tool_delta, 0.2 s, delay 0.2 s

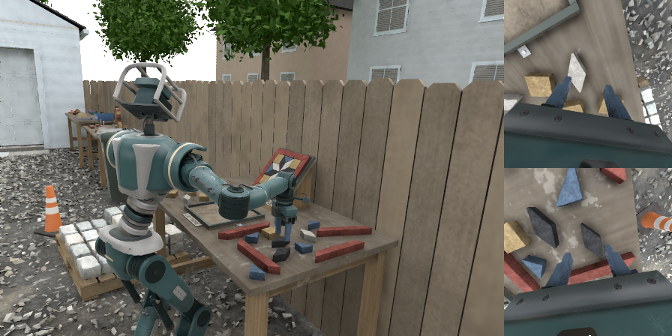R 133 527 1177, 0 100 1, 41 1 -91, 58. L -364 528 1770, 0 100 -1, -100 1 8, 59. Base. Camera 623, 1 23 97, 100 -3 0

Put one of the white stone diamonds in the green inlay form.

R500500500500500500500 L500500500500500500500 B507504477
